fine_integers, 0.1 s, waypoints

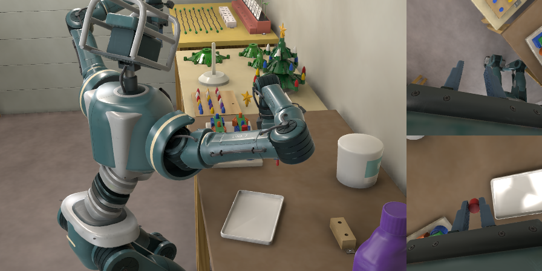R 347 -273 125, 11 -14 -98, -77 -64 1, 20. L 379 443 283, -1 0 -100, 0 -100 0, 40. Base. Camera -617 -1249 862, 52 73 -45, 81 -59 -1
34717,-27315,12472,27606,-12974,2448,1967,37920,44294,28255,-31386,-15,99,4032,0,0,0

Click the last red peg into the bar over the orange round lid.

35955,-17094,12472,27847,-12648,2366,0,37920,44307,28221,-31415,-28,-2,4032,-28,-14,-5
